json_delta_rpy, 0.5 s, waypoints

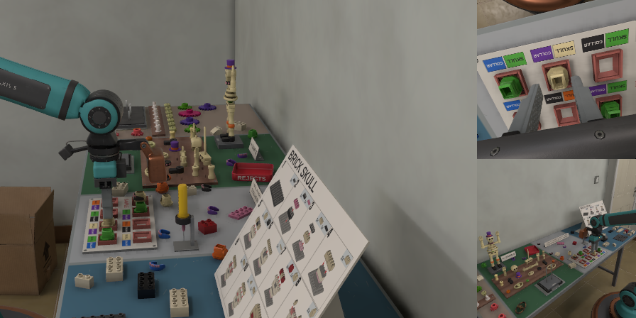R 403 -2 53, 0 0 -100, -10 99 0, 37. Base. Camera 591 -1406 641, 7 94 -32, 100 -7 0

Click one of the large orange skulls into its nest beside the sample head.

{"arm": {"position": {"x": 94.0, "y": -101.8, "z": 64.5}, "rotation": {"roll": 0.3, "pitch": -1.0, "yaw": 28.1}}, "base": {"forward": -0.1, "left": -0.2, "turn_left": 0.0}}
